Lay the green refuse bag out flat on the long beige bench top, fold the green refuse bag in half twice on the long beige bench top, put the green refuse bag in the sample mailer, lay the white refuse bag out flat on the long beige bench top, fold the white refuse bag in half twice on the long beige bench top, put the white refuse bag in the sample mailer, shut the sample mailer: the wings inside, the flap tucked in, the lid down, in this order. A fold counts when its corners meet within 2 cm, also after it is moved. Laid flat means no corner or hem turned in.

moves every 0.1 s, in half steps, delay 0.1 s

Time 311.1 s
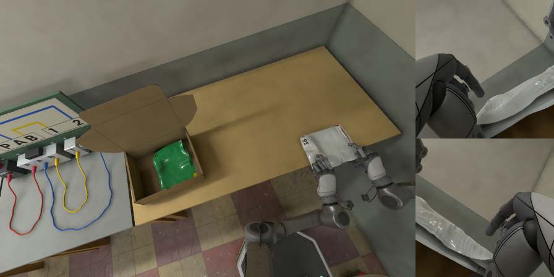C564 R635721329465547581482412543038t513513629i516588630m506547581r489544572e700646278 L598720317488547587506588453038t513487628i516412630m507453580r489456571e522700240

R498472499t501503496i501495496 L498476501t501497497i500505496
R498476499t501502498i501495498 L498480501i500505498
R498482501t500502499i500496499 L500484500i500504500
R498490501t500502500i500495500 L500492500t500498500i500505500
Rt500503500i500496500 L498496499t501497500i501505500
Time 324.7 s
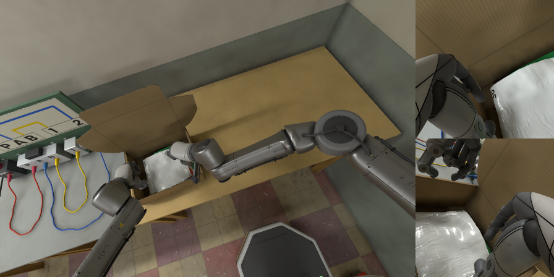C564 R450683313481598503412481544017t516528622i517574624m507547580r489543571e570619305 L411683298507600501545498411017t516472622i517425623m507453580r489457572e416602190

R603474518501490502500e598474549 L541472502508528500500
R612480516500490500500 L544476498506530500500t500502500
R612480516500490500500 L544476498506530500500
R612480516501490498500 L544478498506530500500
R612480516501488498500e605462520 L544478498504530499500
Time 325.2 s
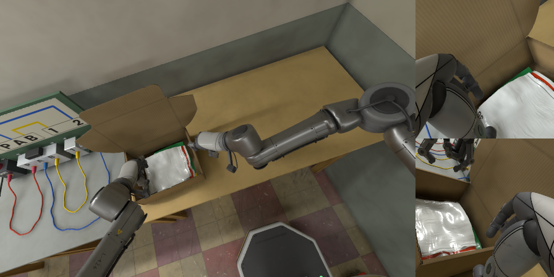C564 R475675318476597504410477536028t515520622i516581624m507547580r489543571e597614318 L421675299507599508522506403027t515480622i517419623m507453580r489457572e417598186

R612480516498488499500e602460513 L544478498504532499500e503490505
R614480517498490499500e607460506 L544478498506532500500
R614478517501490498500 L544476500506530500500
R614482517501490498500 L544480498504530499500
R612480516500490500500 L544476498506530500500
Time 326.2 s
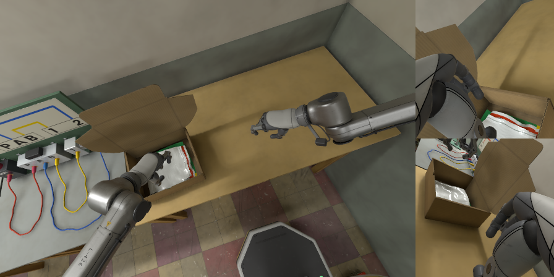C564 R536663329475597502405475518028t515520622i516581624m507547580r489543571e653593314 L444663300513598513463517409028t515480622i517419623m507453580r489457572e418594186

R612480516499490498500 L546478501506532500500
R612480516501490498500 L544478500504532499500
R611478518500490500500 L542478498504530499500
R611476520500490500500e509422448 L544478498506530500500
R609476519501490498500e543478459 L542478500506530500500
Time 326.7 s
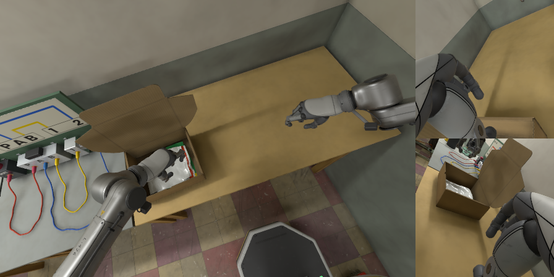C564 R562659333474596501404474509028t515520622i516581624m507547580r489543571e664568299 L455658300517598514441521422028t515480622i517419623m507453580r489457572e418594190

R611482518501490498500e569516464 L543478502504530499500
R613484519501490498500e571526464 L545478503504530499500
R610482517499490498500e563526464 L542478500504528499500
R592484512499492498500e550526471 L534482497504524499500
R571488508498494499500e537526480 L524486497504518499500
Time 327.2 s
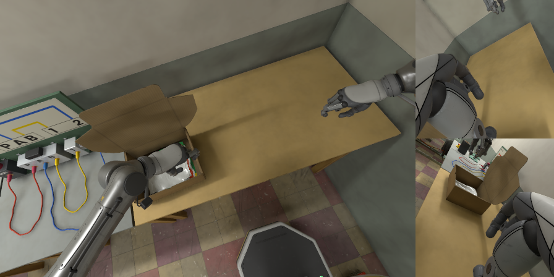C564 R589653338474596501404474500028t515520622i516581624m507547580r489543571e682570287 L466653301521597514422525442028t515480622i517419623m507453580r489457572e417596197

R540494505e519516493 L513492498502512501500
R516498503e501506502 L504498499500504500500
hold
hold
hold
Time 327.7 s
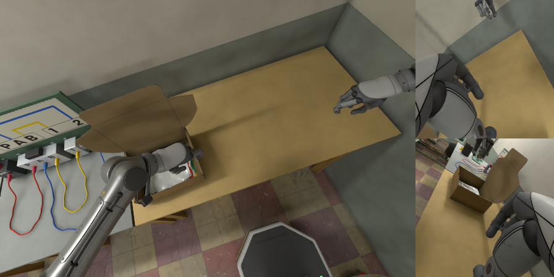C564 R599652339474596499404474498028t515520622i516581624m507547580r489543571e688573284 L469651301522597513418526450028t515480622i517419623m507453580r489457572e417596199

hold
hold
R499500498 L499500498
hold
hold
hold
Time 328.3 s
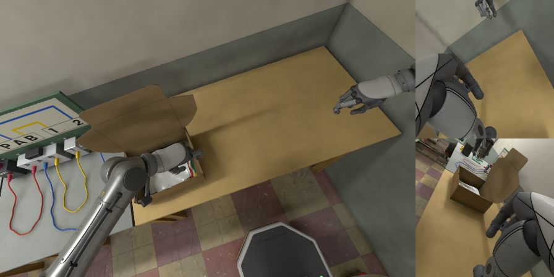C564 R599652339474597499403474498028t515520622i516581624m507547580r489543571e687573284 L469652301522597513418526449028t515480622i517419623m507453580r489457572e417596199

hold
B502504501
B504513502
B508523503
B511532504
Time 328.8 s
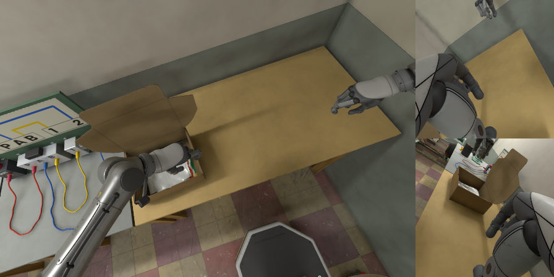C564 R597652339473596499404473498028t515520622i516581624m507547580r489543571e685573284 L467651300521597514418525449028t515480622i517419623m507453580r489457572e415596199

B515541506
B517549507
B519554508
B520559508
B522563509
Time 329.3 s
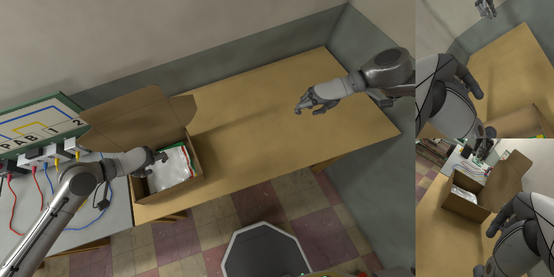C564 R565652341474597498404474495028t515520622i516581624m507547580r489543571e658573288 L436652299521597514419526447028t515480622i517419623m507453580r489457572e391596197

B523565509
B523565510
B522564509
B521561509
B520557508
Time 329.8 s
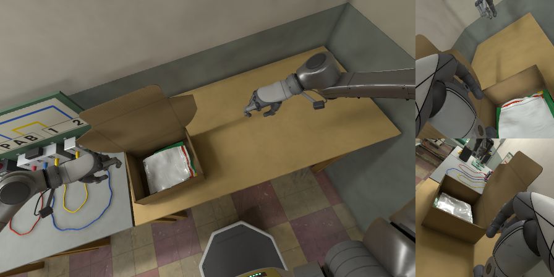C564 R523652342474597498404474492028t515520622i516581624m507547580r489543571e619573292 L396652296521597515421526444028t515480622i517419623m507453580r489457572e355596192

B518551507
B515543506
B512535505
B509526504
B506516503
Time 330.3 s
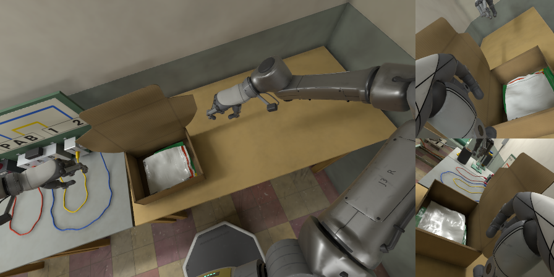C564 R494652342474597497404474490028t515520622i516581624m507547580r489543571e589573294 L368652293521597515422526443028t515480622i517419623m507453580r489457572e328596187

B502507501
hold
hold
hold
hold
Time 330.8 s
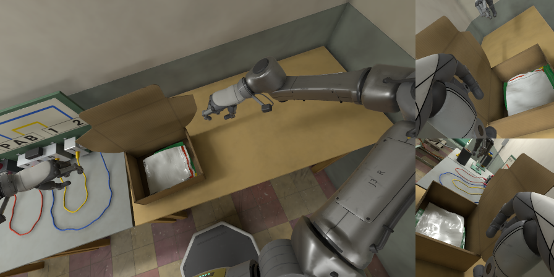C564 R492652342474596497404474489028t515520622i516581624m507547580r489543571e584573295 L366651292521597515422526442028t515480622i517419623m507453580r489457572e323596187

hold
hold
hold
hold
R487506489501506498500t501504500i501496500
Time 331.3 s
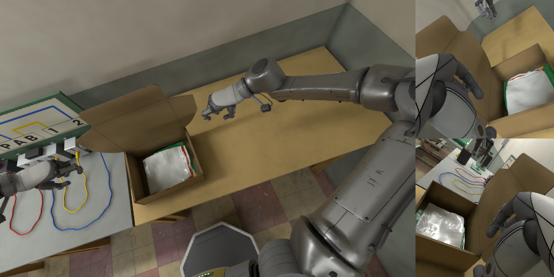C564 R491652342474597497404474489028t515520622i516581624m507547580r489543571e584573295 L365652292521597515422526442028t515480622i517419623m507453580r489457572e323596187

R468516479502514494500t501506500i501495500e496510509
R448524469504522491500i501495500e490508513
R437530463504528489500t500504500i500495500
R429534455504530489500t501504500i500495500
R426536454507532488500t501507499i501493498m500500499r500500499
